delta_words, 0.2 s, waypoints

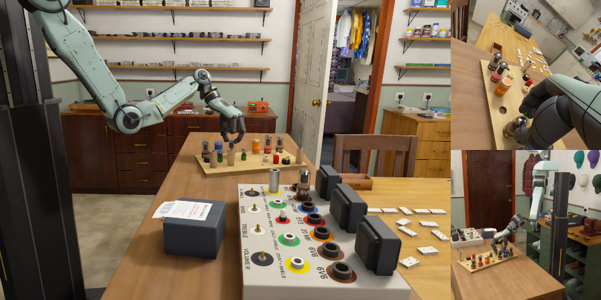R 29 299 1164, 4 100 -3, 86 -5 -50, 29, tips 19 32 149, 31 80 150, 8 81 150, -13 48 79. Base. Camera 388, 0 29 96, 100 -1 0

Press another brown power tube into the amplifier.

R down 10 tipaway 0 close 9t500505500i500495500m500495500r500501499 B500500500
